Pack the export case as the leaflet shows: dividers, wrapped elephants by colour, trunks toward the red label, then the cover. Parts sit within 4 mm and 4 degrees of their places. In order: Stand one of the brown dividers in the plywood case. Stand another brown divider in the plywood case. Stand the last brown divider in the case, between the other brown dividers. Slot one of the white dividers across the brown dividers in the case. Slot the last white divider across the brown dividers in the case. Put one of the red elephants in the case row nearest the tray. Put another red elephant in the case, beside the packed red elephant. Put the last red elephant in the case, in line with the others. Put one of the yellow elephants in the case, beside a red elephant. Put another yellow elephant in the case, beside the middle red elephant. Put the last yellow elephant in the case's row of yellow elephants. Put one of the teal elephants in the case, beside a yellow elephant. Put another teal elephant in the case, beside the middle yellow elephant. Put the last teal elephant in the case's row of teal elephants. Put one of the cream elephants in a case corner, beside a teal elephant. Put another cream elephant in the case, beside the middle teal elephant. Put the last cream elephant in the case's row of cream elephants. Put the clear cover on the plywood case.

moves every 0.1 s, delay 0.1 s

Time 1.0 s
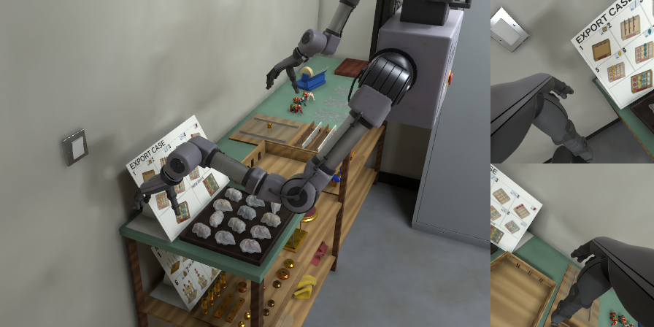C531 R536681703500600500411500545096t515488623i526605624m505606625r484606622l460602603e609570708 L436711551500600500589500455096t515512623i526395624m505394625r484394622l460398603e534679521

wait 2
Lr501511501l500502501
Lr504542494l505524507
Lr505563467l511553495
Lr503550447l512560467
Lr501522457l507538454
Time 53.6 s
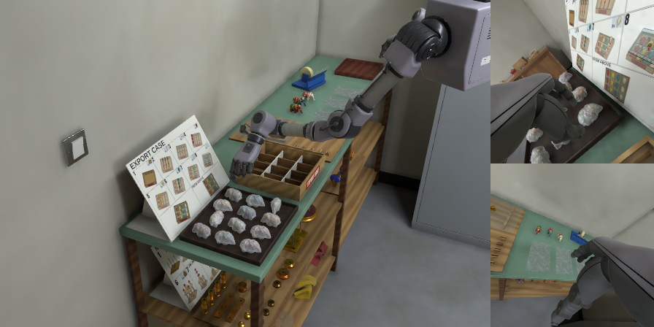C531 R654681789500600500438500579096t515488623i526605624m505606625r484606622l460602603e715570763 L489743635493599490554512584024t515481625i523426625m505456574r489460566l473462560e574682621

B539545567
B538544566
B534539558
B526530546
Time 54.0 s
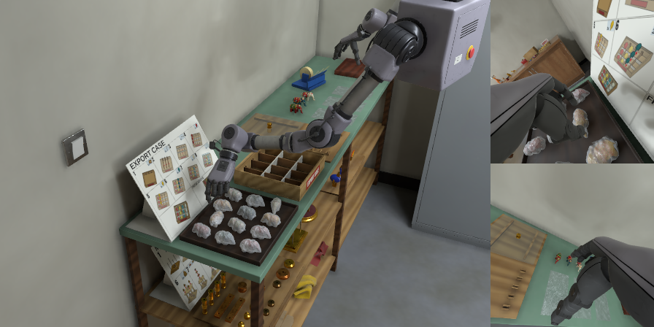C531 R600680783500600500424500565096t515488623i526605624m505606625r484606622l460602603e668570769 L468742600495599489537512592025t515481625i523426625m505456574r489460566l473462560e556682603

B518521532
B508509514
hold
hold
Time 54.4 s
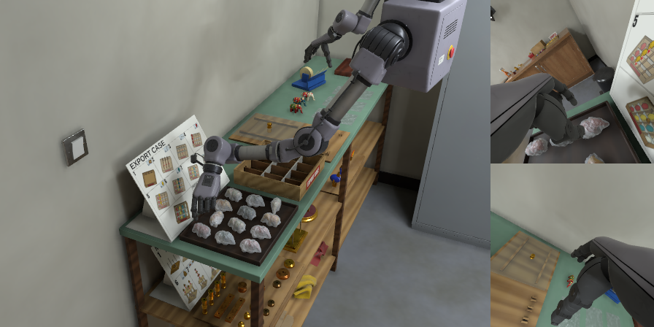C531 R580681777500600500419500559096t515488623i526605624m505606625r484606622l460602603e653570769 L463743584496599489529512595025t515481625i523426625m505456574r489460566l473462560e551682597

hold
hold
hold
hold
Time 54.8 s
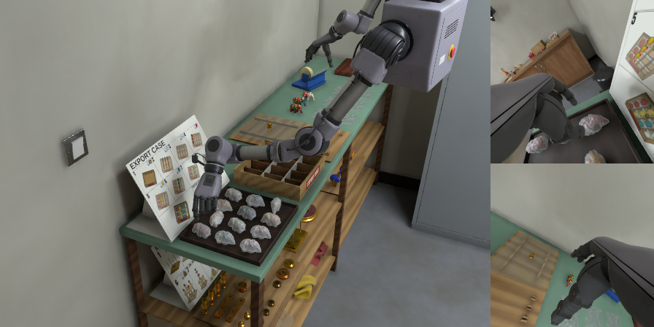C531 R581681777500600500420500559096t515488623i526605624m505606625r484606622l460602603e654570769 L463743585496599489529512595025t515481625i523426625m505456574r489460566l473462560e552682597

L499507500
L499516500
L499522500
L499524499500499500500
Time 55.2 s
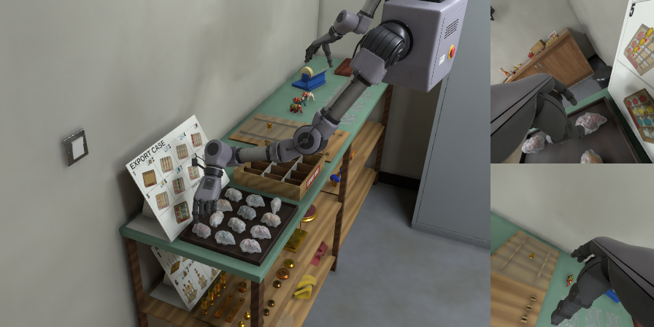C531 R581681777500600500420500559096t515488623i526605624m505606625r484606622l460602603e653570769 L463749585496599489529512595025t515481625i523426625m505456574r489460566l473462560e550681600

L499522499
L500517500500500500500t500497500i500501500
L500510500t500494500i500505500
L500504500
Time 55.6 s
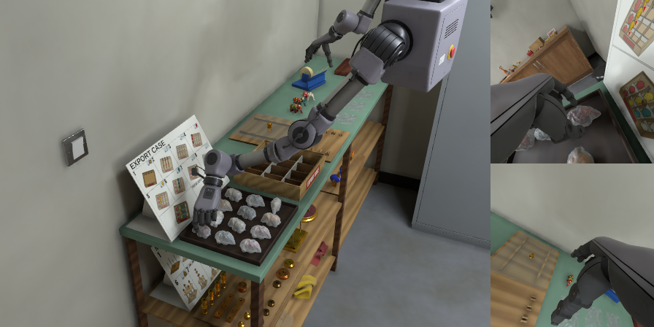C531 R581681777500600500420500559096t515488623i526605624m505606625r484606622l460602603e653570769 L463756585497599489529512595021t515478625i523428625m505456574r489460566l473462560e546678605

L500501500t500495500i500505500
Lt500495500i500505500
Lt500495499i500504499
Lt501487496i499512496m500500497r500500497l500500498
Lt502479493i498520493
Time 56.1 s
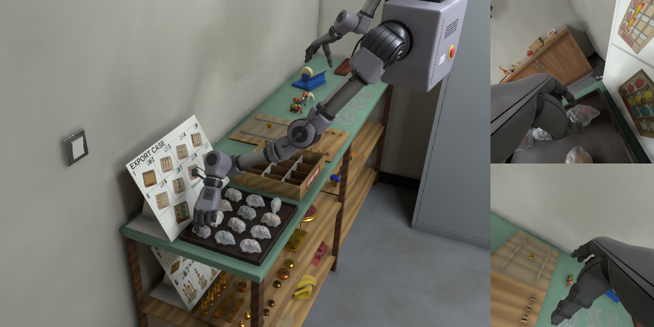C531 R581681777500600500420500559096t515488623i526605624m505606625r484606622l460602603e653570769 L463756585496599489529512595016t515475625i522431626m505456574r489460566l473462560e546678605

Lt502478493i498521493m500500497r500500497l500500497
L499498500t503478493i498522493m500500497r500500497
L499490500m500500497r500500497l500500498
L500479500t505479494m500500497r500500497l500500498
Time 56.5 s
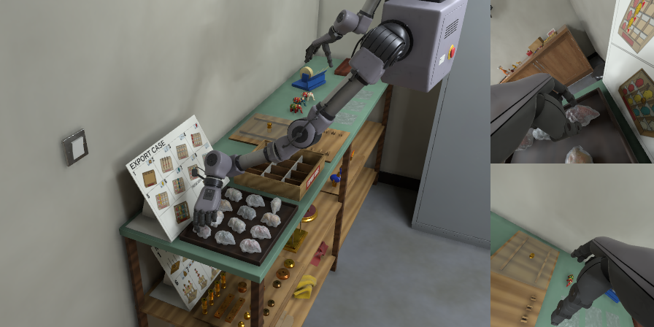C531 R581681777500600500420500559096t515488623i526605624m505606625r484606622l460602603e653570769 L463756585496599489529512595014t512473624i522432625m505456570r489460562l473462556e547679604

L504466504500504500500t506478493m500500497r500500497l500500498
L509458510500509499500
L516466519501521498500m500500497r500499497l500499498
L521479526502532498500
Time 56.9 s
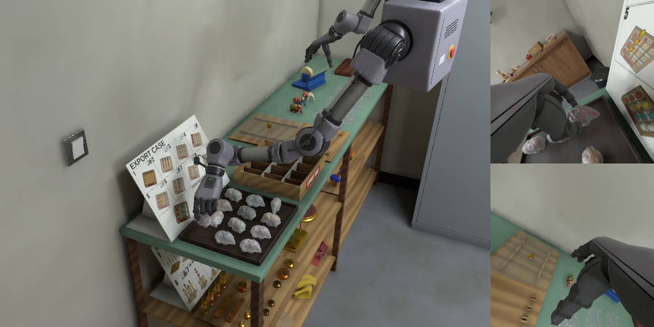C531 R581681777500600500420500559096t515488623i526605624m505606625r484606622l460602603e653570769 L465741588496599489538511592014t513473624i522433625m505456567r489460559l473462554e557685593

L525491529502537498500m500500497l500499498
L523497529502538497500m500499498r500499499l500499498
L522500530502540497500
L523500529502540497500
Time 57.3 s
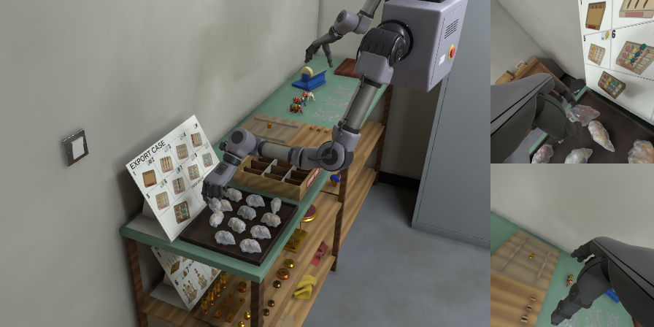C531 R581681777500600500420500559096t515488623i526605624m505606625r484606622l460602603e653570769 L475737600495600494580507559014t514473624i522432625m505456563r488459556l472461552e574689582

L523500529502539497500i498522492r500499499l500499499
L522500530501540497500
L522500530500540497500
L523501530500540496500
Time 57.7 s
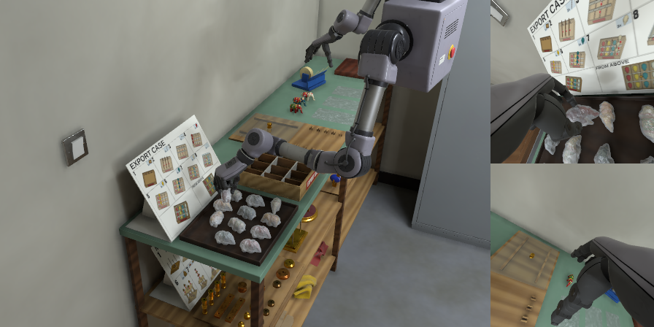C531 R581681777500600500420500559096t515488623i526605624m505606625r484606622l460602603e653570769 L485737613498600497600502506014t514473624i522432625m505455563r488457555l472460551e583689575

L522500530500540496500t506478493
L522500530500540497500
L522500530499539497500
L523500531499539497500
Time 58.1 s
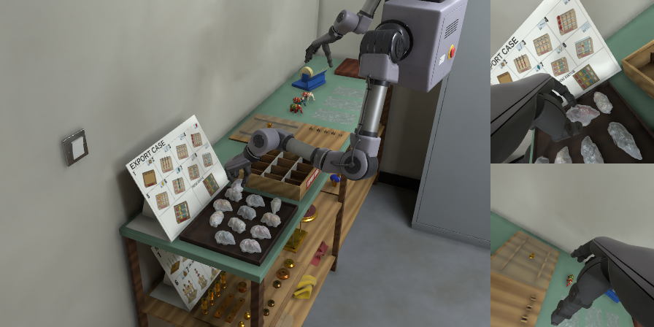C531 R581681777500600500420500559096t515488623i526605624m505606625r484606622l460602603e653570769 L495738625501600495587497450014t515473624i522432625m505455563r488457555l472460551e584689573

L523500531499540498500
L523500531498540498500
L523500531498540498500
L522500531498539499500
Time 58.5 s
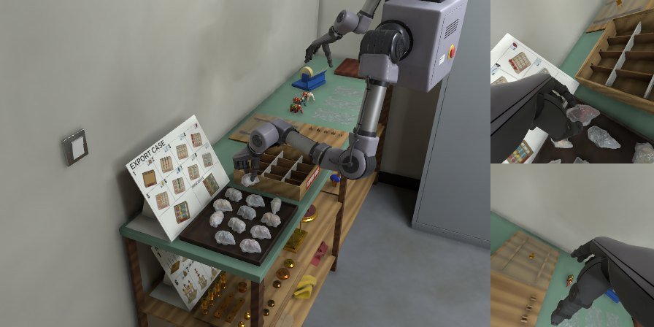C531 R581681777500600500420500559096t515488623i526605624m505606625r484606622l460602603e653570769 L505737638500600491546492411015t515473624i522432625m505455563r488457555l472460551e582690579

L523500530497540499500
L524500531497539499500
L524501534498536500500
L525502534498532500500
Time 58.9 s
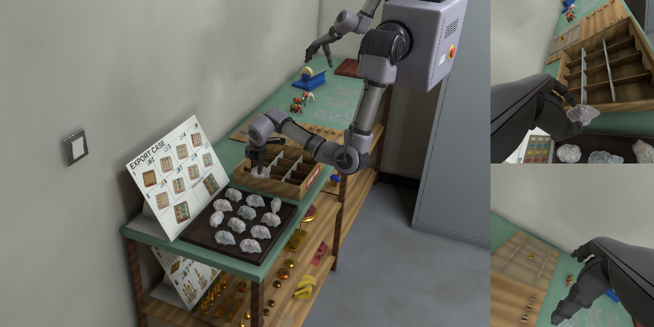C531 R581681777500600500420500559096t515488623i526605624m505606625r484606622l460602603e653570769 L514737650494599489491488401015t515473624i522432625m505455563r488457555l472460551e582693595

L521504528498520500500
L514504519499509500500
L508504509
hold
